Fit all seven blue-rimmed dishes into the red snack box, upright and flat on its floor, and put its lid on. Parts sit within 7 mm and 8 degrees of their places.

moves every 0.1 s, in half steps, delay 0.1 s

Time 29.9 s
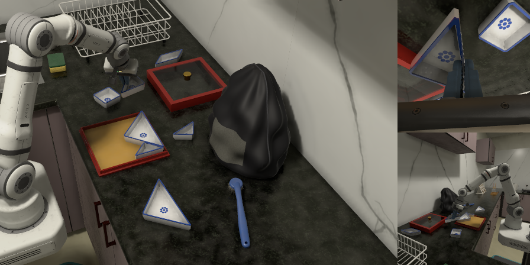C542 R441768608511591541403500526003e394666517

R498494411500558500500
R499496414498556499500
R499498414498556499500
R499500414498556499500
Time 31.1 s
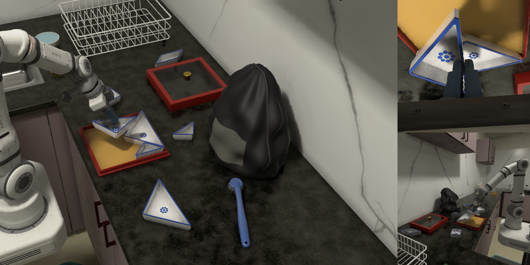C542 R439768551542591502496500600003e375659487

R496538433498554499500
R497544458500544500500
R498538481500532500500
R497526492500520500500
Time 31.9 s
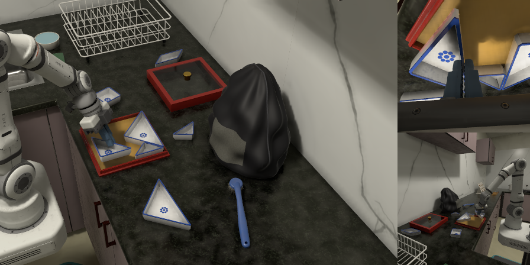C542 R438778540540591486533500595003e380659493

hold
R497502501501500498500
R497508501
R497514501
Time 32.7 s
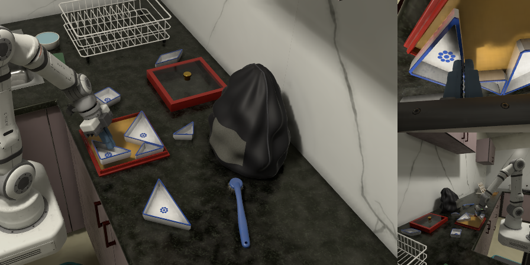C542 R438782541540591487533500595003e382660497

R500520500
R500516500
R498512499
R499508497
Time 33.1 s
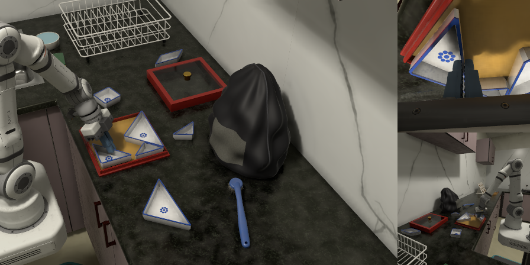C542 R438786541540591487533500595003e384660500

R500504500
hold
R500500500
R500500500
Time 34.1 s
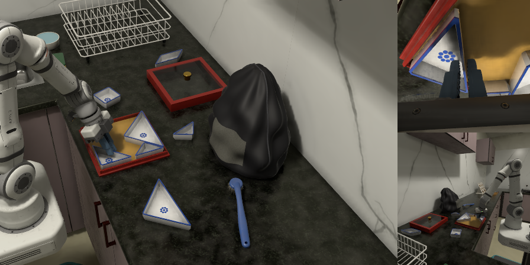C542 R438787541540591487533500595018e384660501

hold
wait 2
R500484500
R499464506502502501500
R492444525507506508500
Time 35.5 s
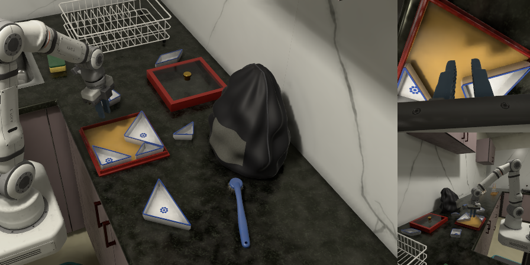C542 R425772581504600509554491584020e387662508

R465502619519516534500
R465508619519516534500
R465516613517516533500
R471534588514514530500
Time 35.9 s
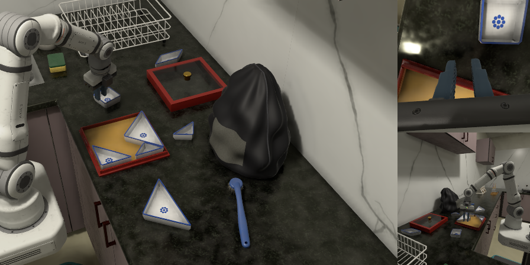C542 R418773602484597520563494577020e393668522

R481546560511512526500
R490546529509510518500
R497534510505506512500
hold
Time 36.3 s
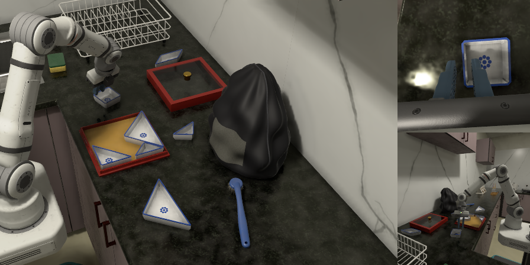C542 R415781613471591529570500572020e398673530

R500506500
hold
hold
R496508498
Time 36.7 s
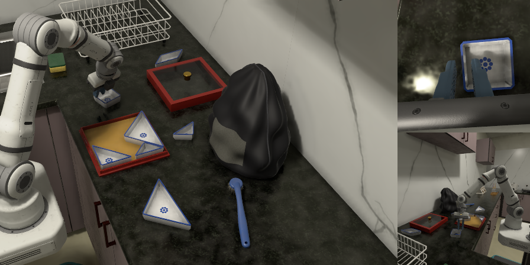C542 R415783613470591529570500571020e398673531

R495518497
R496526498
R498526499
R500520500
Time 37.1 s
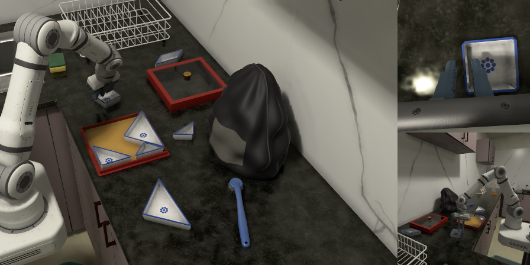C542 R414787613470591529570500572020e399674533

R498512499
R500506500
hold
hold
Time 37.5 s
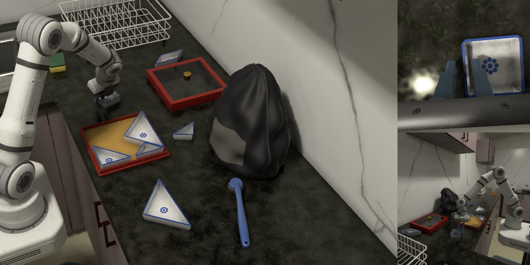C542 R414789613470591529570500571020e400675534

R500500500500500500480
hold
hold
hold
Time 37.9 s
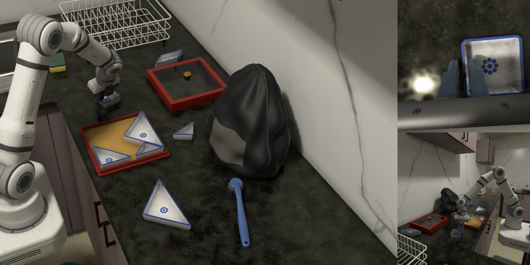C542 R414789613470591529570500571004e400675534

hold
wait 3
R500484500
R501464498500502500500
R506436488502514501500
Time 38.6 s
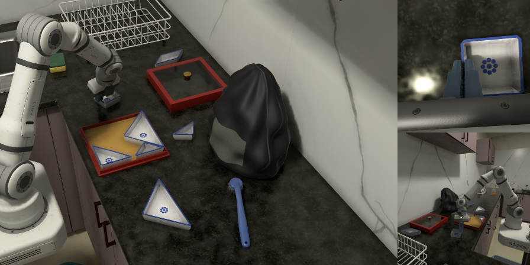C542 R414786613470591529570500571003e399674532

R513416471502530501500
R527422442501540498500
R537440418498544499500
R542462405500546500500
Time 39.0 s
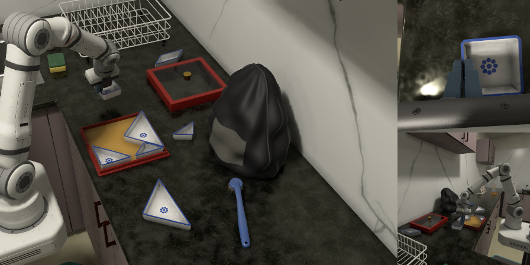C542 R418772605477591536584500554003e393665515

R545478397500546500500
R545490393498546499500
R545496393498548499500
R545498393498548499500
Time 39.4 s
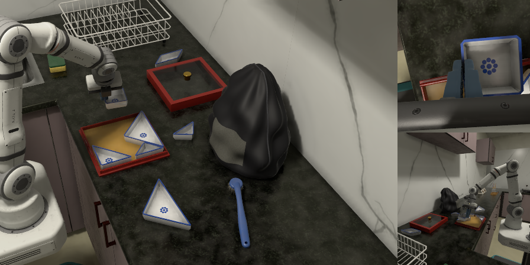C542 R427768584490590541597500524003e386660498

R546500391498546499500
R548508392498546499500
R545516397498546499500
R535532417498540499500
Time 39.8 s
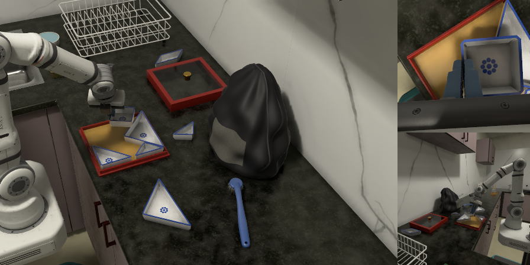C542 R438769559506590542599500486003e378659488

R524546443498534499500
R514546471498524499500
R505532489500514500500
R501516498500506500500
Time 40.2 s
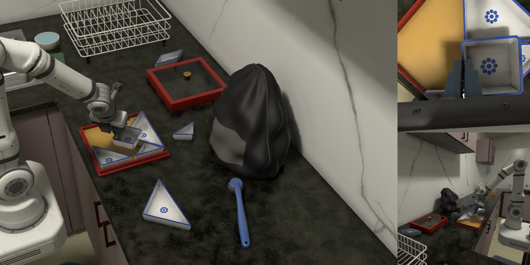C542 R441777551513591540595500469003e380659489

hold
hold
hold
R498504499
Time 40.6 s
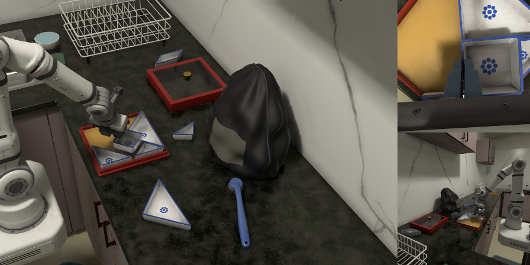C542 R441778551514591540595500468003e381659489

R498508499498500499500
R500514500
R500518500
R500520500
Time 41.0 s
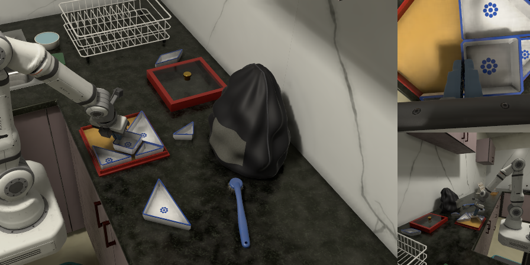C542 R441781551514591539595500468003e383659491

R500520500
R500520500
R501518498
R501514498
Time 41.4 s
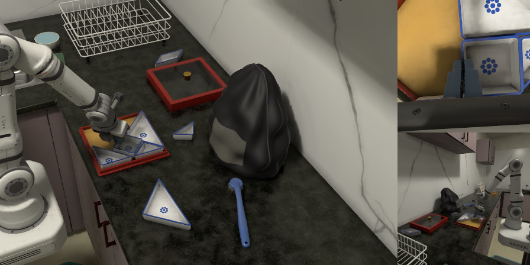C542 R441785551514591539595500468003e386660493

R500512500
R498510499
R498506499
hold
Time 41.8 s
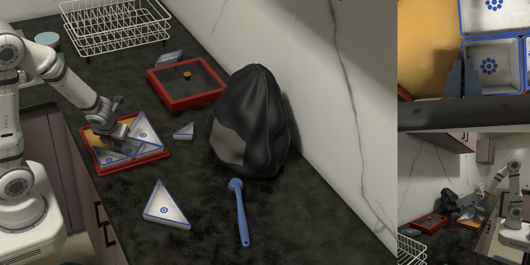C542 R441787551514591540595499468003e388660495

hold
R500502500498500499518
hold
hold
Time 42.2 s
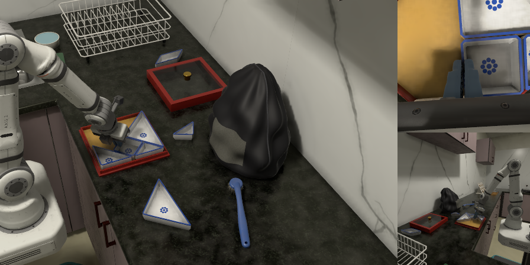C542 R441787551514591539595499468014e388660495

hold
hold
hold
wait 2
R500488500
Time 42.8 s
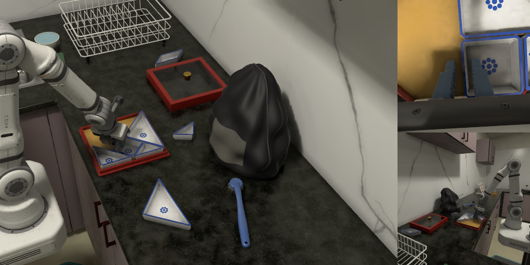C542 R441787551514591539595499468021e388660495

R504474502
R516452508502506501500
R537438516501512503500
R568444530499516502500
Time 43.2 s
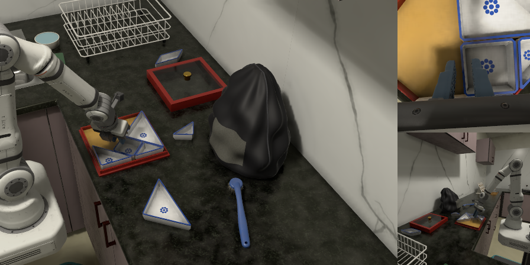C542 R443780552515591539594500465021e383659491

R592464540498520499500
R606484547500522500500
R610492549500522500500
R610498549500522500500
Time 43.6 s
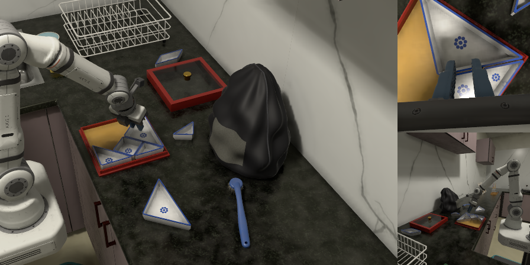C542 R463774561520591536588500452021e395662499

R607502550500522500500
R608504548501522498500
R603510545501522498500
R583528535503520499500
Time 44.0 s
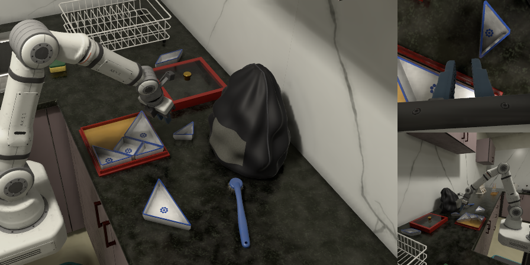C542 R488774572526591532578500437021e410668509

R559542525503516499500
R529540513502512496500
R509528505
R498514499501504498500
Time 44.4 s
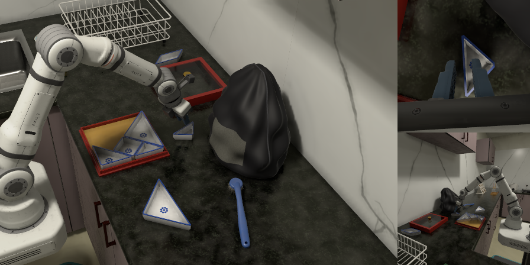C542 R496782576529591530572500431021e417673515

hold
hold
hold
R499508502
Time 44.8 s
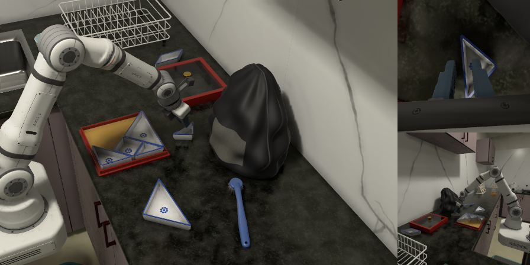C542 R496783575530591530571500430021e418674515

R499516502500498500500
R499524502
R500524500
R500520500
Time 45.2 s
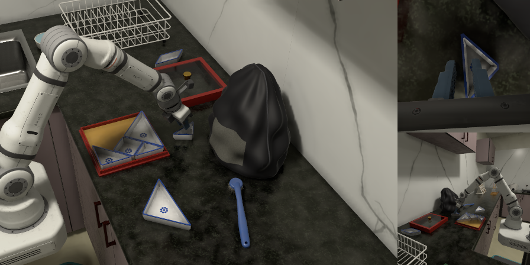C542 R495787576529591531572500431021e419675516

R500512500
hold
hold
R498500499500500500479
hold
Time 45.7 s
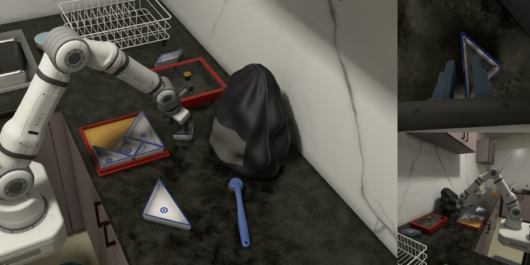C542 R495789576529591531572500431020e420676517

R500500500
hold
hold
hold
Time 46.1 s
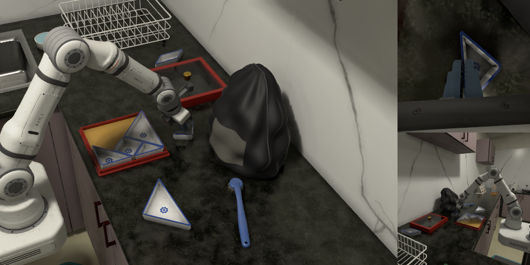C542 R495789576529591531572500431002e420676517

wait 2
R500482500
R496460498500496500500
R479430494500480500500
R454414488500462500500
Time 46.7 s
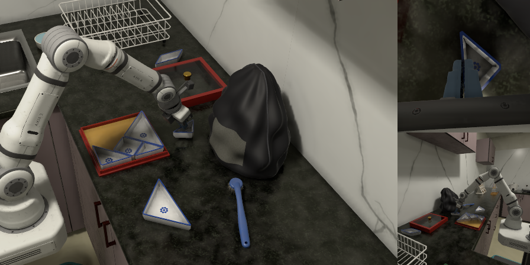C542 R495783575529591531574500433002e416673514

R421422478500448500500
R395444469500442500500
R379468464500440500500
R372482460501440503500
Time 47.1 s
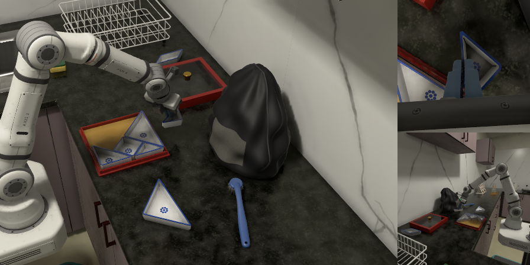C542 R474769569514590540595499469002e402664503

R371494459501440503500
R371500457499440502500
R371504457499442502500
R375510459499442502500
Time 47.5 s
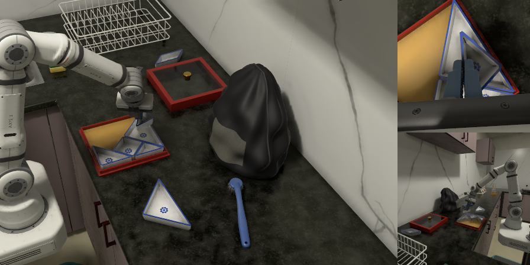C542 R448768561496591542599499511002e388660494

R398528466499448502500
R428544475499458502500
R463546485499470502500
R486534493500482500500
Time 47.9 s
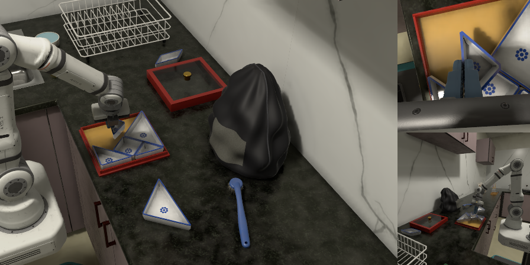C542 R432775555483591539591500540002e386660493

R496518498500492500500
hold
R500500500
hold
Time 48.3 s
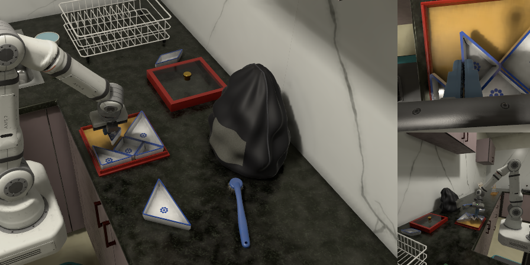C542 R431778555482591538590500544002e388660494

hold
R500504500
R501508498498498499500
R499514497
R498518499
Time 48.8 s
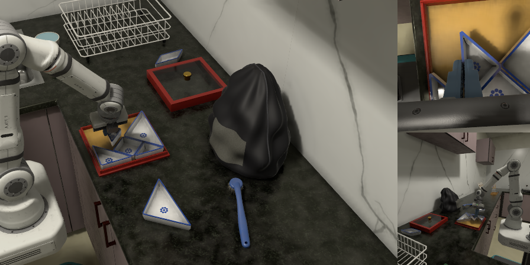C542 R431780555482591537590500544002e389660495

R500520500
R500520500
R500520500
R498520499
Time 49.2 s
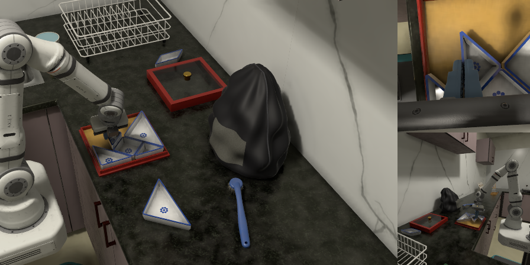C542 R431784555482591537590500545002e392661497

R500516500
R500512500
R500508500
R500506500
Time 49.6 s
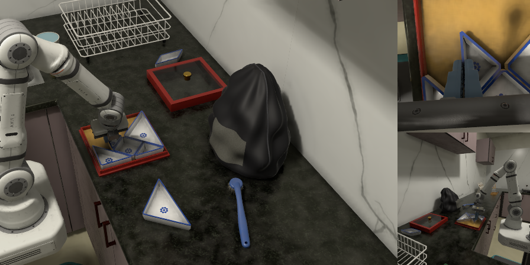C542 R431787555482591537590500544002e394662499

hold
hold
R500500500
hold
hold
hold
R500500500500500500518
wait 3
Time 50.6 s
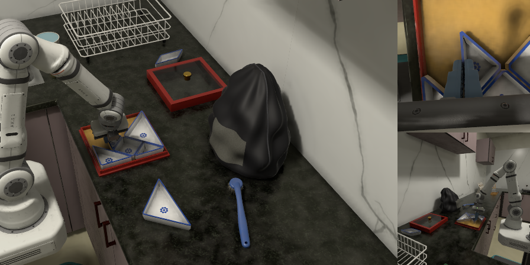C542 R431787555481591537590500544002e394662499

hold
hold
hold
hold
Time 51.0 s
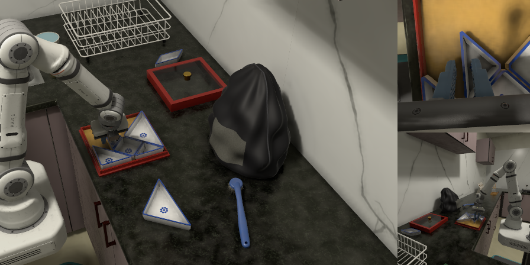C542 R431787555481591537590500544020e394662499

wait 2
R500484500
R503466504501498498500
R509444527505484489500
R516432557511466479500
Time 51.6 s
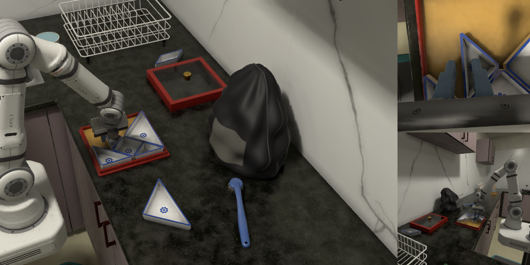C542 R432782555482591538589499546020e390661496

R523444588514456471500
R529466607515450470500
R532486617514450469500
R533496620514450467500
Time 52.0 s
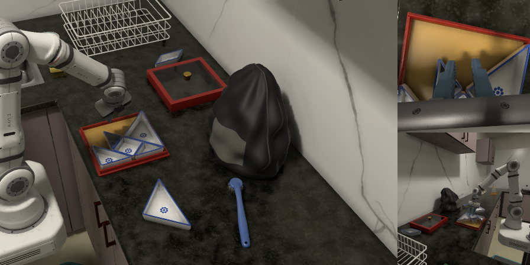C542 R438772577488590542563474573020e392662502

R532500619515450465500
R533502620514450464500
R535502621512450463500
R533502620512450463500
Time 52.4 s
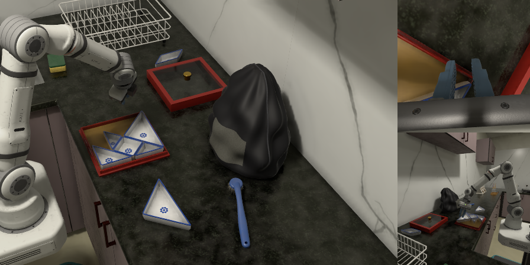C542 R443772599494589546530458585020e399667516

R533500620512450463500
R533500620510452462500
R535502621508452462500
R533502620506452461500
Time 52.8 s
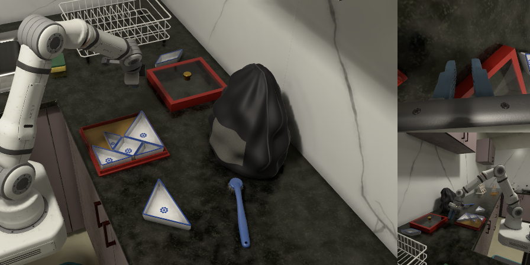C542 R451772627501586551481450584020e405675531

R532502622506452461500
R533502620506452461500
R533502620506452458500
R533502620506454458500
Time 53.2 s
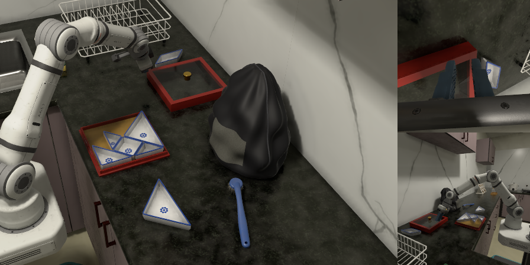C542 R456772649505583555445456571020e410688546

R532502619503456459500
R533504616503456459500
R532510606502460461500
R527518592502464465500
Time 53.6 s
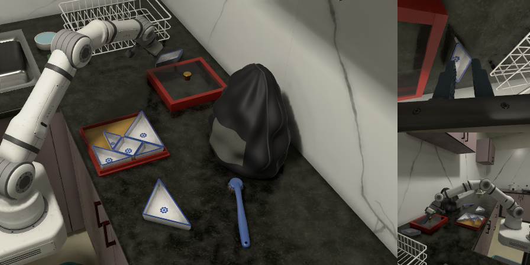C542 R463772674511580559416476548020e414707561

R522534572501468467500
R516548548501472471500
R509546527502480479500
R504532509500488487500
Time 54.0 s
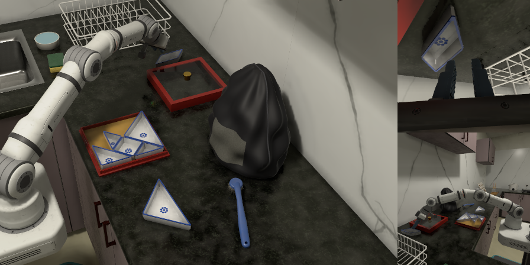C542 R467781687515577562404497527020e417723568

R502514501
R501506498501498498500
hold
hold
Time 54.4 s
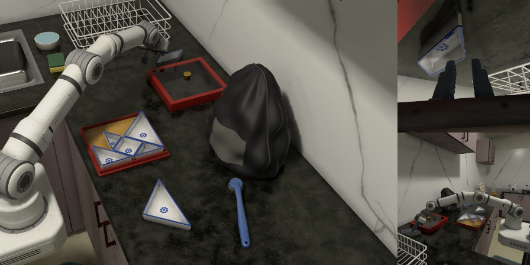C542 R467783688516576563403500524020e417723569

R498506499
R497514501
R497522501
R498524499498502499500
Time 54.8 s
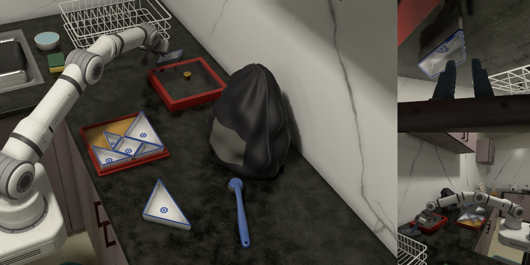C542 R467784688516576563403500524020e417724569

R498518499
R500510500
hold
hold
